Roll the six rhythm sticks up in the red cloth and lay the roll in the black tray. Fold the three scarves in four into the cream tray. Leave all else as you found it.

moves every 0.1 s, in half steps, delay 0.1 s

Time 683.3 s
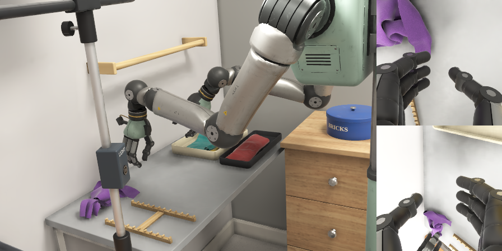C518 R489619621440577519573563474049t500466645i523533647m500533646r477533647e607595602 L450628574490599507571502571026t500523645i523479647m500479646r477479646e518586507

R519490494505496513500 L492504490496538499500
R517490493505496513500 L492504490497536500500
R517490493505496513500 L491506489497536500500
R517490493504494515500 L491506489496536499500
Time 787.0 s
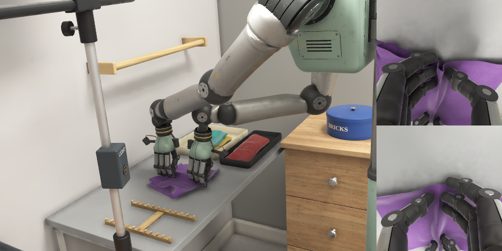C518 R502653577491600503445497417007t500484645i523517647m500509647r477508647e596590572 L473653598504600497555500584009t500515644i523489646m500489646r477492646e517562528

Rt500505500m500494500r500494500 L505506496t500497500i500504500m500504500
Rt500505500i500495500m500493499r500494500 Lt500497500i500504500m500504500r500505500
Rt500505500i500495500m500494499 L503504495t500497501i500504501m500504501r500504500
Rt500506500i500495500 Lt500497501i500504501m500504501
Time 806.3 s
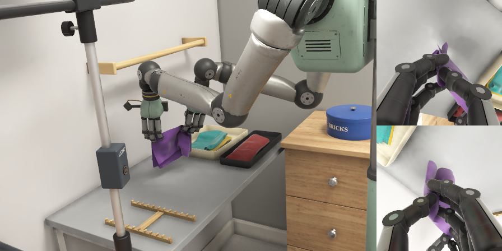C518 R492617606468593519531529409000t500488643i523493643m500506647r477496644e592587585 L463615591493599515514487598000t500508644i523504643m500491648r477506643e524577515

R473486520509476501500 L491488491507476507500
R473488518508476503500 L492488490508476506500
R471488516507476500500 L492488490508474506500
R471488514507478500500 L492488490508474506500
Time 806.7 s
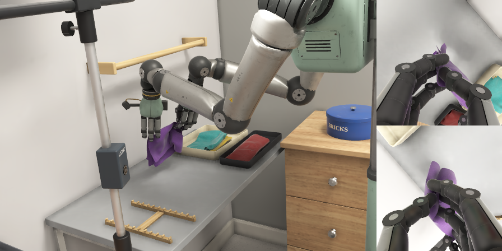C518 R486614611464592519547535419001t500488643i523493643m500506647r477496644e586584589 L460613590485597518496481598000t500508644i523504643m500491648r477507643e525579510

R472488512506480502500 L492488490508474506500
R472488512503480502500 L496488492507472505500
R473488510503480502500 L496490492507472505500
R473488508506482502500 L496490492508474506500
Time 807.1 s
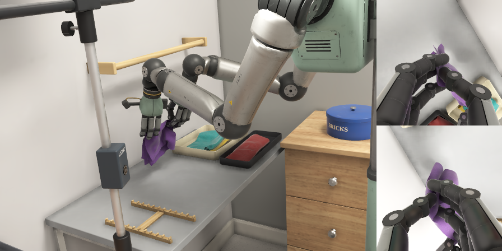C518 R480612614462591517558538428001t500488643i523493643m500506647r477496644e582582591 L459611588478596519480476595000t500508644i523504643m500491649r477507643e524581507

R474488509504482501500 L494490491508474506500
R474488506503482502500 L496490492507474505500
R473488503503484502500 L496490492507474505500e481496492
R475490504504484501500 L497490493509474504500e481494496
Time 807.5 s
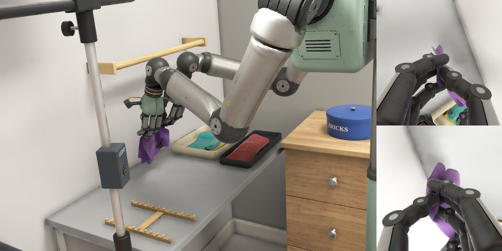C518 R472610616458590513568541439000t500488643i523493643m500506647r477496644e576577596 L457609586470593519460469586000t500508644i523504643m500491649r477507643e520581502

R475488504503484502500 L497490493508474506500e482492495
R478490504503484502500e482480512 L497490493507476505500e483492496
R483492500502488501500 L497492493505480503500e486494500
R488492499502492501500 L499494494503486502500e490496503
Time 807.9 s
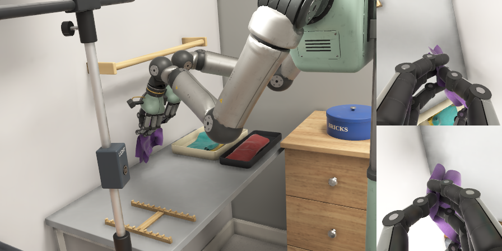C518 R467609617456589511574542447001t500488643i523493643m500506648r477496644e573574598 L456608585464591519448463577000t500508644i523504643m500491649r477507643e517580500

R496496499 L500496497502494501500
hold
hold
hold
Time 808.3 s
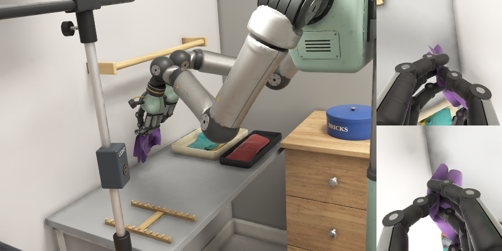C518 R465608617456589510575543450000t500488643i523493643m500506648r477496644e572573598 L456607585462591518443461573000t500508644i523504643m500491649r477507643e516580500

hold
hold
R503496500
hold
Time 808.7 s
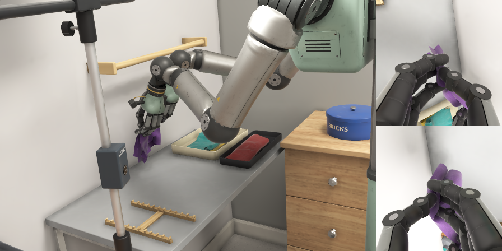C518 R465608617456589510575543450000t500488643i523493643m500506648r477496644e572573598 L456607585462591518443461573000t500508644i523504643m500491649r477507643e516580500

hold
hold
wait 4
B500500494
B500500482
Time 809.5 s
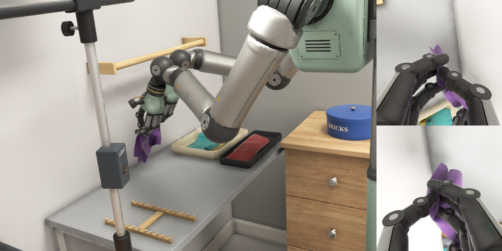C518 R466608617456589510575543450000t500488643i523493643m500506648r477496644e573573598 L456607586462591519444461573000t500508644i523504643m500491649r477507643e516580501

B500500467
R504498501 B500500453
B500500442
B500500435
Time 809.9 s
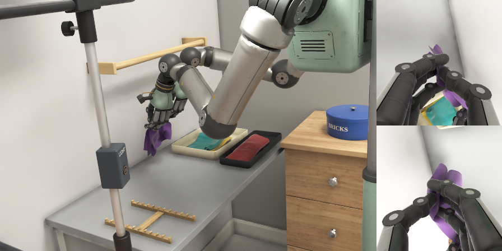C518 R478608632457589515569543442001t500488643i523493643m500506648r477496644e580573601 L465607601464591523452461579000t500508644i523504643m500491649r477507643e515580508

B500500431
B500500429
B500500431
B500500437
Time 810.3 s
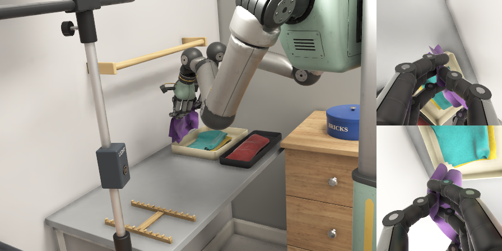C518 R506608655461589523555543429001t500488643i523493643m500506648r477496644e599573603 L487607629470591529470461587000t500508644i523504643m500491649r477507643e516580526

B500500446
B500500457
B500500471
B500500485
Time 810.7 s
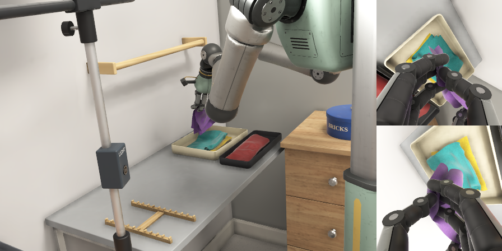C518 R530608669465589529543543421001t500488643i523493643m500506648r477496644e616573602 L507607646475591534484462591000t500508644i523504643m500491649r477507643e520580542

hold
hold
hold
hold
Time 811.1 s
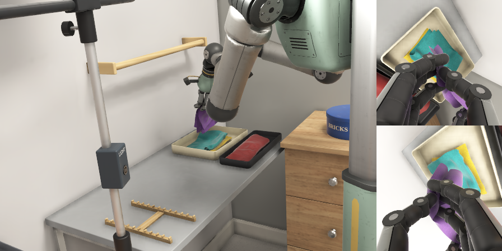C518 R531608669466589530543543420001t500488643i523493643m500506648r477496644e616573602 L507607646475591534485461591000t500508644i523504643m500491649r477507643e520580543

hold
hold
hold
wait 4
R501504498e499504504 L501504498e505506503
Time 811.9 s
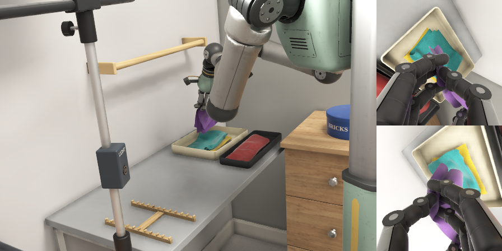C518 R531608669466589530543543420001t500488643i523493643m500506648r477496644e616573602 L508607646475591534485461591000t500508644i523504643m500491649r477507643e520580543

R501518498e499518504 L501518498e505520503
R501532498e499530504 L500532497e502532504
R501534498e499534504 L500534497e502534504
R501522498e498524503 L501524498e502526504
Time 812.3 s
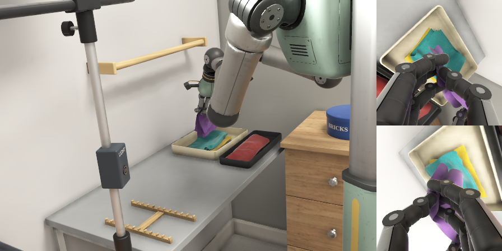C518 R531613669466589530543543420001t500488643i523493643m500506648r477496644e617577602 L508613646475591534484461591000t500508644i523504643m500491649r477507643e521584543

R502506497
hold
hold
hold
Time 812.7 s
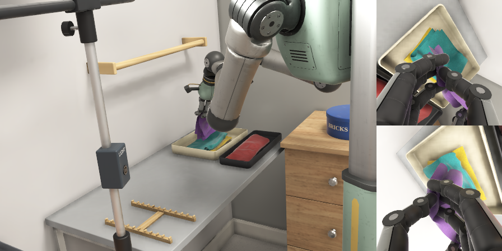C518 R531615669466589530543543421001t500488643i523493643m500506648r477496644e616581602 L508615646475591534485461591000t500508644i523504643m500491649r477507643e520587543

hold
hold
R495498504502498501500 L496498502502496501500
R487496508503494502500 L491498506504490501500
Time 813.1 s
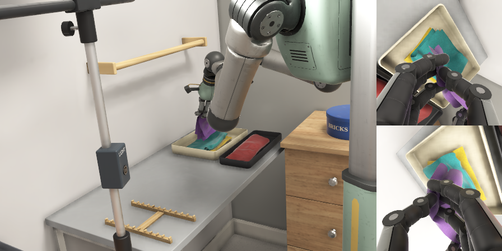C518 R531616669465589530543543421001t500488643i523493643m500506648r477496644e616581602 L508615646475591534484461591000t500508644i523504643m500491649r477507643e521587543

R480496515505490503500 L483498510508484503500
R473496520505488503500 L480498515509478504500e500486524
R472496522505488503500 L477498515510476502500e507482532
R472496522507488505500 L478498517510476502500e513484531
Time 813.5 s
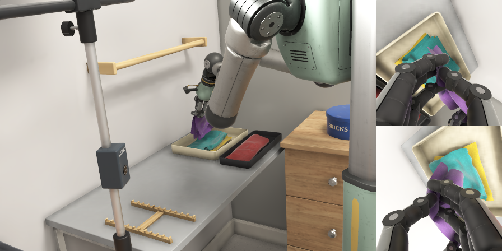C518 R526615673461587530548546425000t500488643i523493643m500506648r477496644e616577607 L503615650468588536473456586000t500508644i523504643m500491649r477507643e519585545

R473496520508488503500 L480498515509478504500e515484528
R473496520508488503500 L481498516509478504500e521484529
R472498522507488505500 L478500517509480504500e530484531
R472502522507490505500 L478504517507484505500e535486530
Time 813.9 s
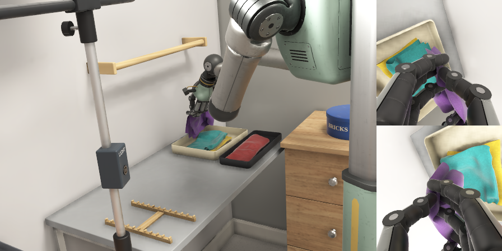C518 R519615679456585530554552433000t500488643i523493643m500506648r477496644e614571613 L498615654460584536459449575000t500508644i523504643m500491649r477507643e524582553

R469504523508492506500 L477506518505488506500e535486530
R469506523508494506500 L476506520503492507500e534484529
R471508524508496506500 L476508520501494508500e532482527
R472510522508496506500 L477510518503494510500
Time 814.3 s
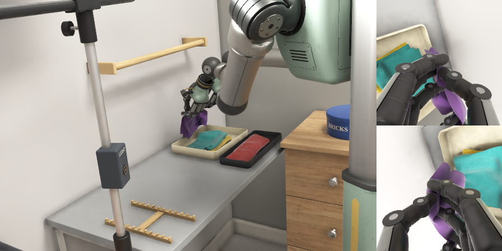C518 R512617685452582532555556438000t500488643i523493643m500506648r477496644e612567615 L493617659454582534456445571000t500508644i523504643m500491649r477507643e529579557

R480518518508494503500 L485518514503494507500
R486522512506494499500 L491524509503494502500
R499522502504494498500 L499522502503496500500
R507516493 L506516495501496498500
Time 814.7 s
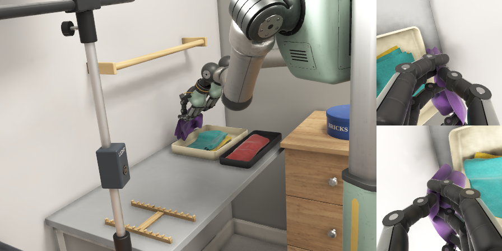C518 R508622689449580533557560444000t500488643i523493643m500506648r477496644e607561617 L489622662450580534455443568000t500508644i523504643m500491649r477507643e534577560

R510510492501498498500 L507508493
R505500496
hold
hold
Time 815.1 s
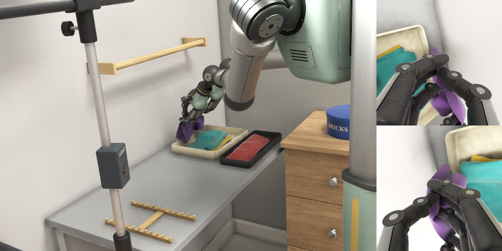C518 R509623688450580533558560445000t500488643i523493643m500506648r477495644e608562617 L490623661450580533454443568000t500508644i523504643m500491649r477507643e535577560

hold
hold
hold
hold
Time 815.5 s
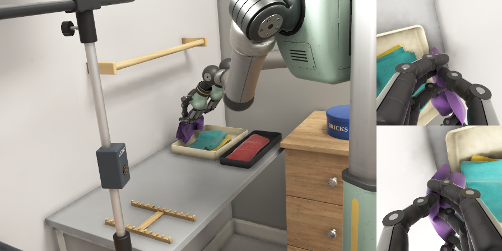C518 R509623688450580533558559445000t500488643i523493643m500506648r477495644e608562617 L490623661450580533454443568000t500508644i523504643m500491649r477507643e535577560

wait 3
R506500495 L506498495500500497500
R511502491498500499500 L511500491
R519504487498500496500 L516504487500500497500
R522502483498500496500 L520506485498500496500
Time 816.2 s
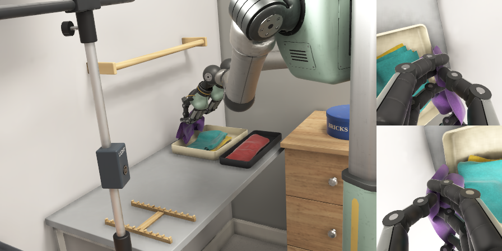C518 R511624687451581532559559444000t500488643i523493643m500506648r477495644e609563616 L492624660451581533453444568000t500508644i523504643m500491649r477507643e535578559

R524506483496500495500 L523506482496500495500
R523506485496500495500 L522506483496500495500
R523506485496500495500 L522506483496500495500
R522508483496500495500 L522506483496500495500
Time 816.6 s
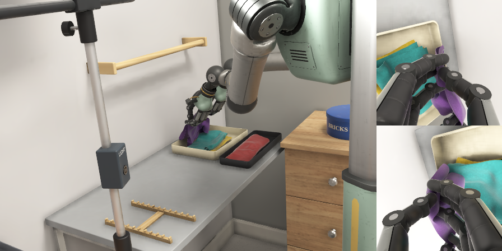C518 R516626684454583530561555443000t500488643i523493643m500506648r477495644e613567616 L497626657454584531451448570000t500508644i523504643m500491649r477507643e537580558

R518504485 L518506485
R512502489498500499500 L512502489498500499500
Le494500501
L502498497
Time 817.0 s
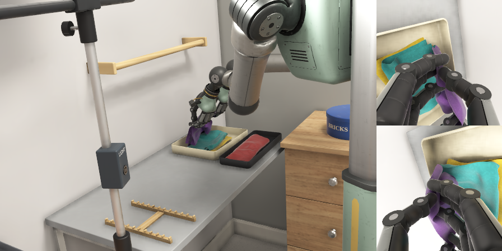C518 R519627682455585529562553442000t500488643i523493643m500506648r477495644e615569615 L500627655456585530450449570000t500508644i523504643m500491649r477507643e538580557

hold
hold
hold
hold
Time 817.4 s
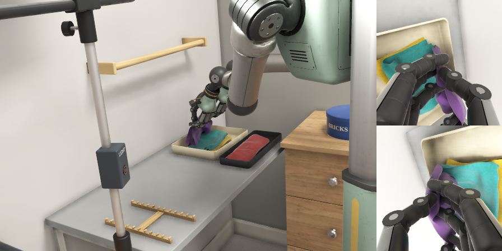C518 R519627682455585529562553442000t500488643i523493643m500506648r477495644e615569615 L500627655456585529450450571000t500508644i523504643m500491649r477507643e537581557

R502498497
hold
R502498497
R503502495500500497500 L503502495500500497500
R509506491498500496500 L507506493498500496500
R512510489496500495500 L512512489496500495500
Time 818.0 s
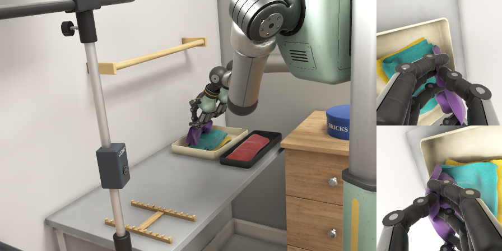C518 R519628681457585529563552442000t500488643i523493643m500506648r477495644e615569615 L501628655457585529449451571000t500508644i523504643m500491649r477507643e537581557

R518516488496500492500 L515516486495500494500
R518518485496500492500 L518518485496500492500
R518520485496500492500e493502493 L518518485496500492500
R516518487496500492500 L518518485496500492500
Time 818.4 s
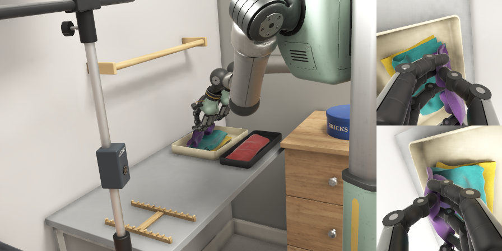C518 R522631679460588526565547440000t500488643i523493643m500506648r477495644e616569615 L503631653460588526448455572000t500508644i523504643m500491649r477507643e538581556

R516520487494500491500 L518520485494500491500e501502498
R516520487494500491500 L516520487494500491500e498502499
R516520487496500492500 L514520488495500494500e503500500
R514520488495500494500 L515520489495500494500e503502500
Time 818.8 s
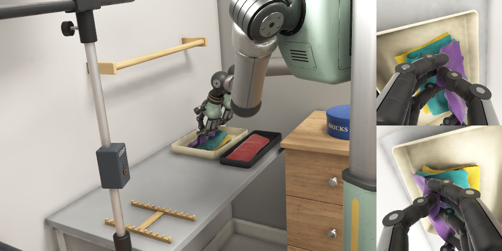C518 R526636677466591523568540439000t500488643i523493643m500506648r477495644e615570614 L507636650466591523445461574000t500508644i523504643m500491649r477507643e539582555

R515520489495500494500 L515520489496502492500e501502498
R514520488496500492500 L514520488496502492500e501502496
R514520488496500492500 L512520489496502492500e498502496
R511516491496500495500 L510518490495502494500
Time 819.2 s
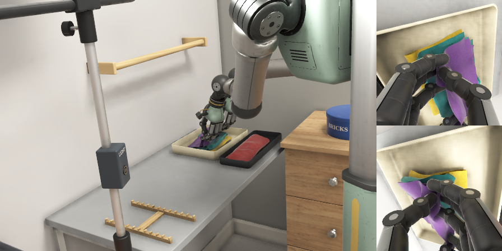C518 R529641675471594519570534437000t500488643i523493643m500506648r477495644e614570613 L511641648471594519444467576000t500508644i523504643m500491649r477507643e539583554

R509510494496500495500 L506510492
R505504496 L505504496500500497500
L502500497
hold
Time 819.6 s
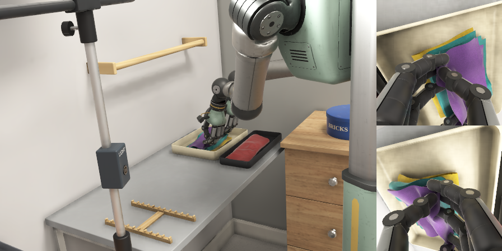C518 R531644674474595517571530436000t500489643i523493643m500506648r477495644e613569614 L512644647475595517443471577000t500507644i523504643m500491649r477507643e539583554

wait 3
Rt500509496r500498499
Rt500504498i500507502m500496497r500505501 Lt500495497i500494502m500507496r500494502
Rt500495501i500515503m500507499r500514502 Lt500507500i500484503m500496498r500481504
Rt500489502i500527503m500513499r500519501 Lt500515501i500476503m500488498r500476503
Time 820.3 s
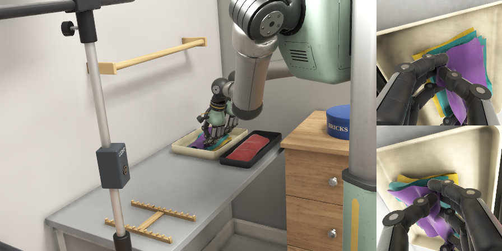C518 R531644674474595517571530436000t500489643i523496644m500507647r477498645e613569614 L512644647475595517443471577000t500507644i523501644m500490648r477504644e539583553

Rt500487503m500516500r500522502 Lt500517502m500487499r500482501
Ri500516501m500511500 Lt500512501i500487501m500490500r500486500
Rt500495501 Lm500496500
Rt500498500r500504500
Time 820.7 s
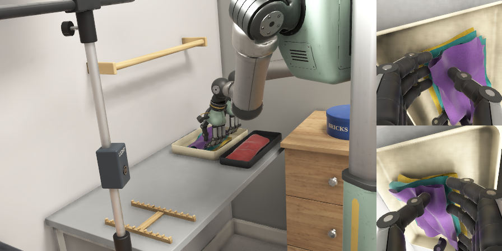C518 R531644674474595517571530436026t500478645i523520646m500521647r477520647e613569614 L512644647475595517443471577026t500522645i523480647m500478647r477482646e539583553

hold
hold
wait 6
R503492495 L503492495
R507486493 L506486495
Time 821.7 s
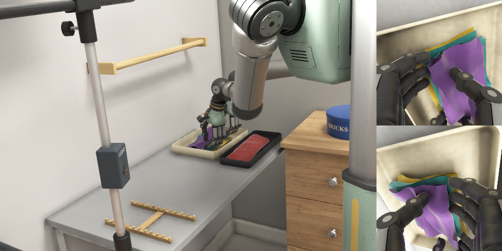C518 R531644674474595517571530436028t500476645i523522647m500522646r477522647e613569614 L512644647475595517443471577028t500524645i523478647m500478647r477478646e539583553

R507478493 L506478492
R506470495 L503470492e498492510
R505468496 L500468493e501488516
R502468497 L499466494
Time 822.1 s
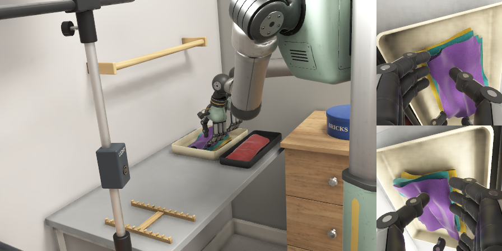C518 R532638673474595517571530436028t500476645i523522647m500522646r477522647e615570613 L513638646475595518443471577028t500524645i523478647m500478647r477478646e538583554

R501468498 L496468492
R500468497 L493468493
R501468496 L493468493
R502468497 L494470491
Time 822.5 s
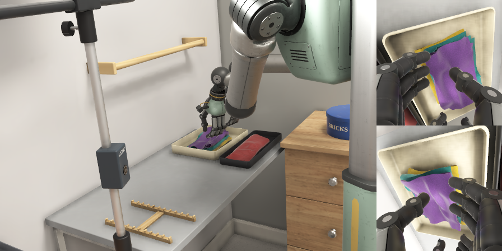C518 R532633673474595517571530437028t500476645i523522647m500522646r477522647e614570614 L512633645475595517443471577028t500524645i523478647m500478647r477478646e535582555

R501474498 L497474493
R500482497 L497480493
R500490497
hold
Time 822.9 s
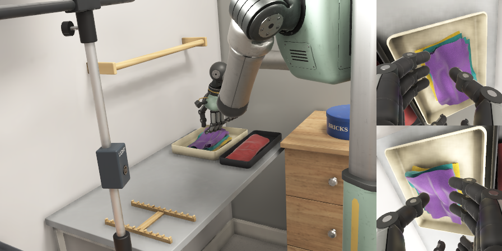C518 R532628673474595517571530436028t500476645i523522647m500522646r477522647e613569614 L511628644475595517443471577028t500524645i523478647m500478647r477478646e529581555

hold
hold
Re501488513 L501496498
R501496496e504476525
Re507466532
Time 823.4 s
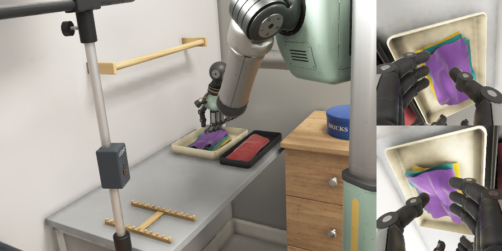C518 R532628673474595517571531437028t500476645i523522647m500522646r477522647e614567616 L511628644475595517443471577028t500524645i523478647m500478647r477478646e529581556

R501498498e505464531
Re504464530
R502498497500500500500e503464527
R501496498e502462526
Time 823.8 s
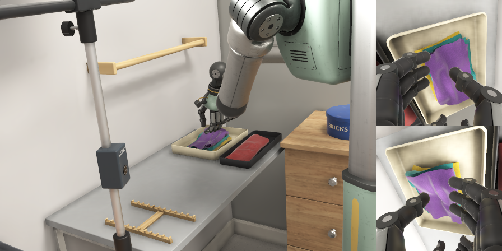C518 R532628673474595517571530436028t500476645i523522647m500522646r477522647e615562621 L511628644475595517443471577028t500524645i523478647m500478647r477478646e529581556

R500496497e498462523
Re499462522
Re496462519
Re496464517
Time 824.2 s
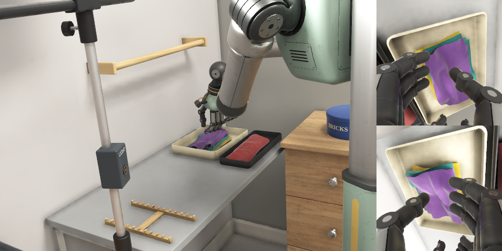C518 R532628673474595517571531436028t500476645i523522647m500522646r477522647e617554626 L511628644475595517443471577028t500524645i523478647m500478647r477478646e529580556

Re494464515
Re494462515
Re491462513
Re490462510
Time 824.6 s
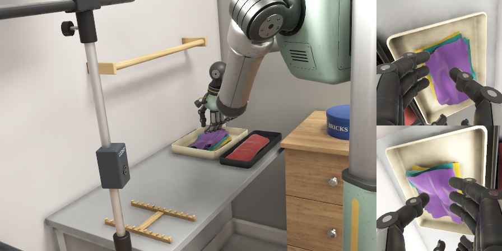C518 R532628673474595517571531436028t500476645i523522647m500522646r477522647e617547630 L511628644475595517443471577028t500524645i523478647m500478647r477478646e529581556

Re489464509
R506496495500502500500t500497500i500503500m500503500r500503500e501472508 L499494492499502502500t500503500i500496500m500496500r500496500
R520490492500508503500t500493500i500507500m500506500r500506500e525488513 L494488481500508503500t500507500i500493500m500493500r500493500
R540486489500516503500t500490500i500510500m500509500r500509500 L487484466499518504500t500510500i500490500m500490500r500490500e454514465
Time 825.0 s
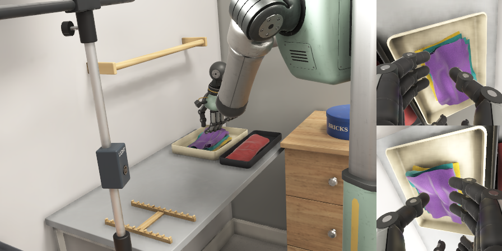C518 R533628673474595517570531436029t500476645i523522647m500523646r477523647e617540633 L511628643474595517444471578029t500524645i523478647m500478647r477478646e528581555

R556482486499522504500t500489500i500511500m500511500r500511500 L483480451497526505500t500511500i500489500m500489500r500489500e436518448
R566478483498528506500t500488500i500511500m500511500r500512500 L478476441495530507500t500512500i500488500m500488500r500488500
R570478481498530506500t500488500i500511500m500512500r500512500 L479476439497532505500t500512500i500488500m500488500r500488500
R570478484501528506500t500487500i500512500m500512500r500512500 L481480440497530505500t500513500i500488500m500488500r500488500
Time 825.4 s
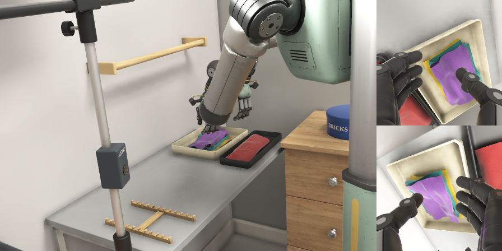C518 R544624670474594521558533425051t500465645i523534647m500534647r477534647e632540637 L508624634474594520460471587052t500535645i523466647m500465647r477466646e514583545

R576484485501526506500t500487500i500512500m500512500r500512500 L480484442497528505500t500513500i500488500m500488500r500488500
R577488488500522503500t500487500i500512500m500512500r500512500 L480488445498522506500t500513500i500489500m500489500r500489500
R584494488502520501500 L482490443499518504500t500509500r500492500e474512443
R584494488503516502500 L482494446498514503500e486514444
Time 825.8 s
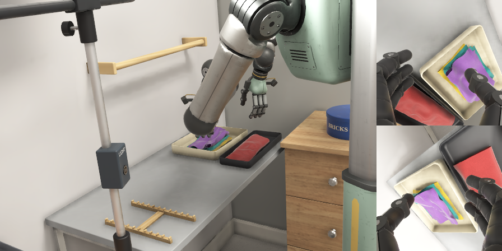C518 R560621667476593527541535416080t500451645i523548647m500548647r477548647e649542638 L503621622474594523480471594081t500549645i523451647m500451647r477451647e503585532

R589496489503516502500 L480496445498514503500
R586498489502516501500 L482496446499514504500
R586498489502516501500 L482496446499514504500
R586498489504516501500 L481496447500514503500
